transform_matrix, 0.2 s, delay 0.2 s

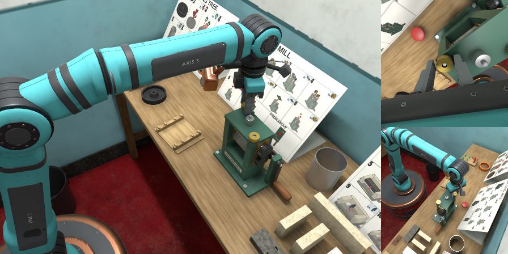R 749 -173 220, 0 0 -100, -57 -82 0, 35. Camera 226 -553 800, 43 53 -73, 77 -64 0
matrix: 0.820 -0.572 0.002 0.749 -0.572 -0.820 -0.004 -0.173 0.004 0.001 -1.000 0.220; gripper: 0.035

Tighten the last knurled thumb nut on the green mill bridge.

matrix: 0.833 -0.553 -0.001 0.748 -0.553 -0.833 -0.004 -0.172 0.002 0.004 -1.000 0.220; gripper: 0.000
